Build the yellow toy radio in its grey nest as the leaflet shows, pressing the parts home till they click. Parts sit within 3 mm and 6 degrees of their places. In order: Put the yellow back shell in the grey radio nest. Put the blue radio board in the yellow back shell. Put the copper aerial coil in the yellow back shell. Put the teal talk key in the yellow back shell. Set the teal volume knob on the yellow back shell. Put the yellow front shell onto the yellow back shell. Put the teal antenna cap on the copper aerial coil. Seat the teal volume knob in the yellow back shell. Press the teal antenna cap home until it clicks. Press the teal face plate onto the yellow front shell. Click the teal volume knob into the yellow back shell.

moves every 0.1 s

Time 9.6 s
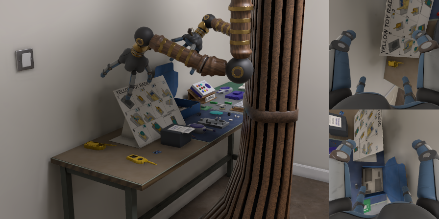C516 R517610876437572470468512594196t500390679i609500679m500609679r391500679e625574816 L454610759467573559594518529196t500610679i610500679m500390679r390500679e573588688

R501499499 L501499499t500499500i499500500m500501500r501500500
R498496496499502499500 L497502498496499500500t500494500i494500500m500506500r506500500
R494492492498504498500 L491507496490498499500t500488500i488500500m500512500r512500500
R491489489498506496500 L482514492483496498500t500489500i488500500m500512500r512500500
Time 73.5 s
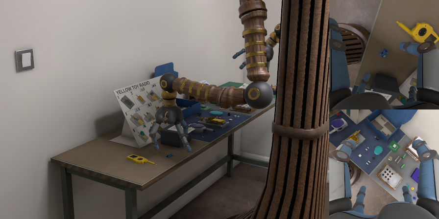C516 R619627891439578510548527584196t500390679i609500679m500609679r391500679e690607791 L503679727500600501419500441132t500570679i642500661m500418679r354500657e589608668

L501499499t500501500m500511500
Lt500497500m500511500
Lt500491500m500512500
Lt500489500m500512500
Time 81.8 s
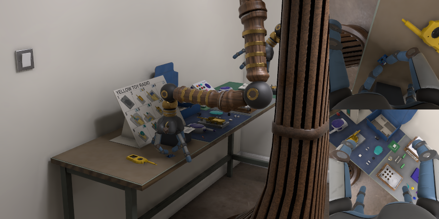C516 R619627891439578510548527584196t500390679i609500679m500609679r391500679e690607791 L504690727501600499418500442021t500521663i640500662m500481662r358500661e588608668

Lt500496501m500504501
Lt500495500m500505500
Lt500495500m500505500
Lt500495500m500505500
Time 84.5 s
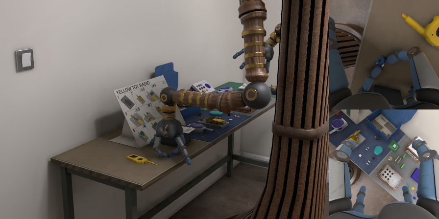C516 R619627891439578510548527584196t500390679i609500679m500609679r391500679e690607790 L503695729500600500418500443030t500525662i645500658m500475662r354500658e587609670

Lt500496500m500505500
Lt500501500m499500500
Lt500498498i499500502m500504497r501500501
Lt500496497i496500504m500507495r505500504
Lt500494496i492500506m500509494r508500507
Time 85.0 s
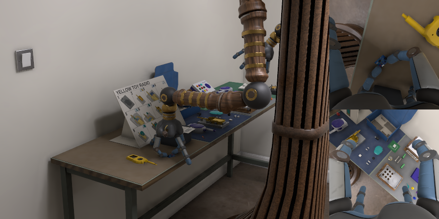C516 R619627891439578510548527584196t500390679i609500679m500609679r391500679e690607791 L503695729500600500418500443030t500525662i644500659m500476662r356500659e587609670

Li492500506r508500506
Li492500506r508500506
Li492500505r508500506
Li492500505r508500506
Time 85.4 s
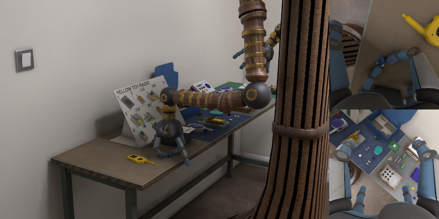C516 R619627891439578510548527584196t500390679i609500679m500609679r391500679e690607791 L503695729500600500418500443030t500525662i634500667m500476662r362500664e587609670

Li492500505
Li492500505r508500506
Li492500504
Li492500504r508500506
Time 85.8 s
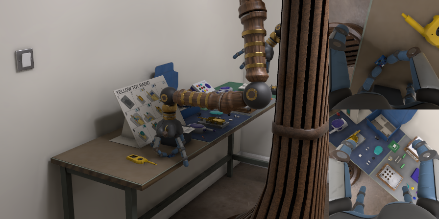C516 R619627891439578510548527584196t500390679i609500679m500609679r391500679e690607791 L503695729499600501418500442030t500525662i624500673m500476662r364500666e588609670

Li493500504r507500505
hold
L501499498i496500502
L501496498
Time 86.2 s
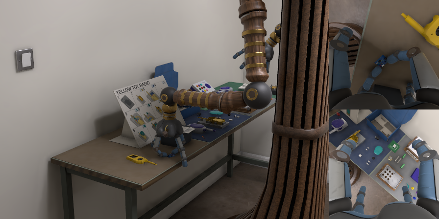C516 R619627891439578510548527584196t500390679i609500679m500609679r391500679e690607791 L503695729499600501418500443030t500525662i617500676m500476662r365500667e588609669

L501492499
L501488500
L500489500
L500494500
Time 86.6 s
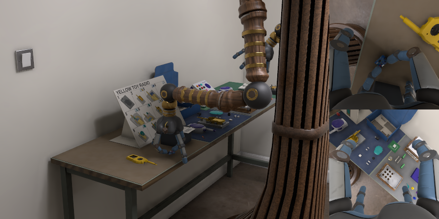C516 R619627891439578510548527584196t500390679i609500679m500609679r391500679e690607791 L503690729500600500418500442030t500525662i615500677m500476662r370500671e588609669

hold
hold
L500495499
L500490499
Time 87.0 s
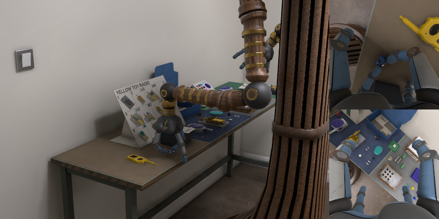C516 R619627891439578510548527584196t500390679i609500679m500609679r391500679e690607791 L503689729500600500418500443030t500525662i615500677m500476662r370500671e588609669

L500487500
L501484502500499501500
L502476507501497505500
L504469513503496508500
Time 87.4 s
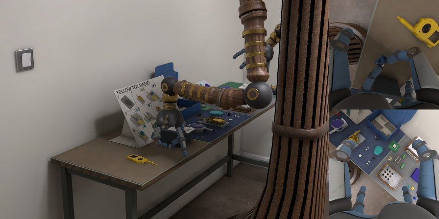C516 R619627891439578510548527584196t500390679i609500679m500609679r391500679e690607790 L503682730497600501420498441030t500525662i615500677m500476662r370500671e589608668

L508465525505494510500
L512466537507493512500
L517473544508495510500
L520482549508497506500
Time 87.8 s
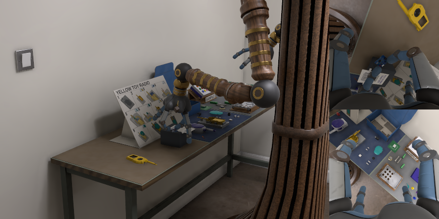C516 R619627891439578510548527584196t500390679i609500679m500609679r391500679e690607790 L508667745480598509426491433030t500525662i615500677m500476662r370500671e594606665

L522490551508498503500
L523494552509499501500
L524498552508499500500
L525501551507500499500
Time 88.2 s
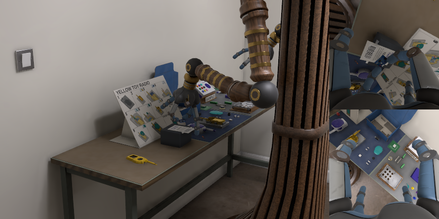C516 R619627891439578510548527584196t500390679i609500679m500609679r391500679e690607791 L518664768477595520428497430030t500525662i615500677m500476662r370500671e593609670

L527502550507500497500
L527502549507500496500
L528504548506499496500
L530505547505497495500
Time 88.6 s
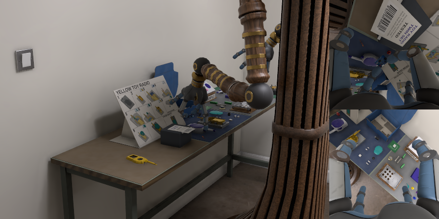C516 R619627891439578510548527584196t500390679i609500679m500609679r391500679e690607791 L530666790481594528429507430030t500525662i615500677m500476662r370500671e591612679

L530505547502496493500
L529504548499496492500
L528504550495496491500
L527505551493496492500
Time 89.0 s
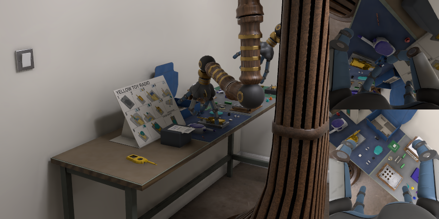C516 R619627891439578510548527584196t500390679i609500679m500609679r391500679e690607790 L543668812490596525435513425030t500525662i615500677m500476662r371500671e585616698

L526505551491496493500
L525505550489496494500
L522505546489496495500
L519505539491496496500
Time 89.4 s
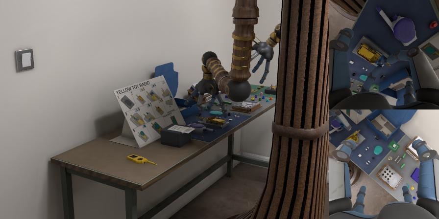C516 R619627892439578510548527584196t500390679i609500679m500609679r391500679e690607790 L555671834497600509442506419030t500525662i615500677m500476662r371500671e577616726

L514505528493498498500
L509506517495499499500
L505510507
L502511501
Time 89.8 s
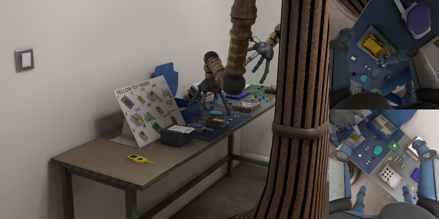C516 R619627892439578510548527584196t500390679i609500679m500609679r391500679e690607790 L559675843499600500444499417030t500525662i615500677m500476662r371500671e575614739

L500507499
hold
hold
hold
hold
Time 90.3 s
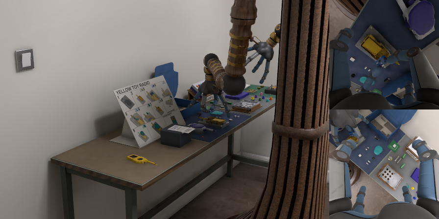C516 R619627892439578510548527584196t500390679i609500679m500609679r391500679e690607790 L559677843499600501444500417030t500525662i615500677m500476662r371500671e575614739

L500499498
L500499497
hold
hold
hold
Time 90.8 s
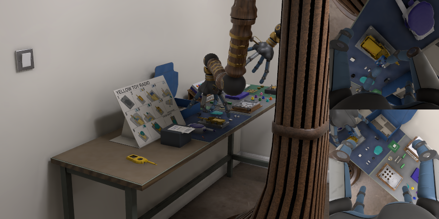C516 R619627891439578510548527584196t500390679i609500679m500609679r391500679e690607790 L559677842499600501444500417030t500525662i615500677m500476662r371500671e575614739

L500507499500500499500
L501515499
L501519499
L501518499
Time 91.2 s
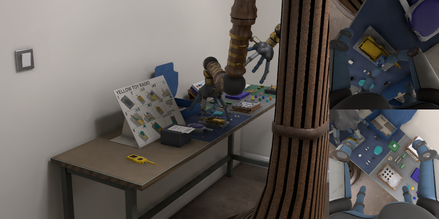C516 R619627892439578510548527584196t500390679i609500679m500609679r391500679e690607790 L559682842500600501444500417030t500525662i615500677m500476662r371500671e575614739

L500513499
L500508499
L500504498
hold
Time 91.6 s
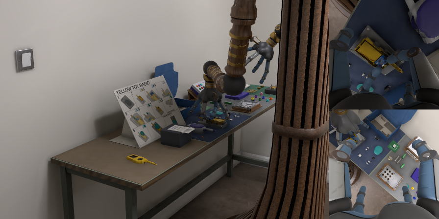C516 R619627891439578510548527584196t500390679i609500679m500609679r391500679e690607790 L559687842500600501444501417030t500525662i615500677m500476662r371500671e575614739

hold
Lt500496498m500506497
Lt500499499m500502499
Lt500501500m500499500
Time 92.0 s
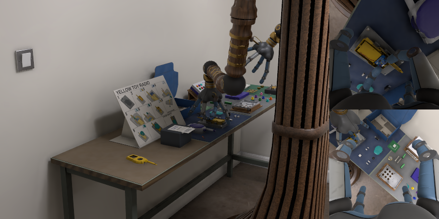C516 R619627891439578510548527584196t500390679i609500679m500609679r391500679e690607790 L559687842500600501444501417030t500525663i615500677m500476662r371500671e575614739

hold
L500498499t500501500
L501493499
L501488499i509500496m500499501r495500497
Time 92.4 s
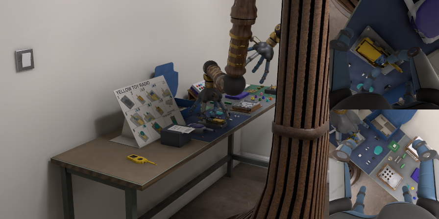C516 R619627891439578510548527584196t500390679i609500679m500609679r391500679e690607790 L559686842500600501444501417031t500526663i615500677m500475662r371500671e575614739

L501486498i519500490m500499501r492500494
L502488497t500501500i520500488m500499501
L505493494499499500500i516500489
L506497492i513500490m500499500r488500490
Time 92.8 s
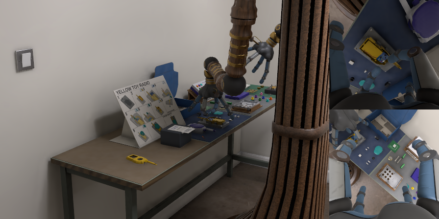C516 R619627891439578510548527584196t500390679i609500679m500609679r391500679e690607790 L560681841500600500444500417033t500527663i636500665m500474663r366500668e575614738

L504499495
Li506500495
Lr495500496
Lr495500496
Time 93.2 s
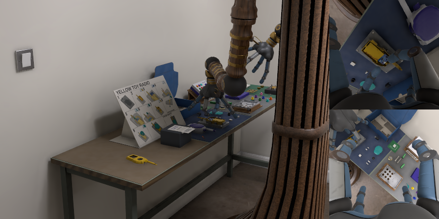C516 R619627891439578510548527584196t500390679i609500679m500609679r391500679e690607790 L561681840500600500444500417034t500527663i645500658m500474663r357500661e575614737

Lt500489506m500509501
Lt500490508
Lt500490507m500509501
Lt500488503m500509501
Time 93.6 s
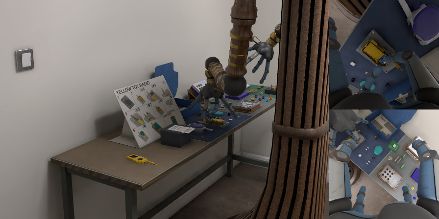C516 R619627891439578510548527584196t500390679i609500679m500609679r391500679e690607790 L561681840500600500444500417016t500517671i645500658m500482664r355500659e575614737

Lt500487500m500509500
Lt500491500m500509500
Lt500497501m500509500
Lm500509499
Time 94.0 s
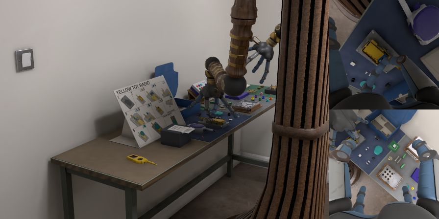C516 R619627891439578510548527584196t500390679i609500679m500609679r391500679e690607790 L561681840500600500444500417000t500506673i645500658m500491666r355500659e575614737

Lm500509499
Lm500508499
Lm500505501
Lm500503502
